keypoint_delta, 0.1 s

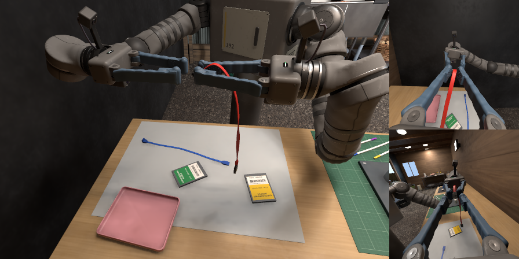R -42 181 392, 96 3 -26, -26 -1 -97, 30. L 9 180 376, -96 2 28, 28 1 96, 13. Camera 573, -3 65 76, 100 4 0

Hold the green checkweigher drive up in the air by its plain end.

R487524498504536560499528480 L507495483502531495508530522
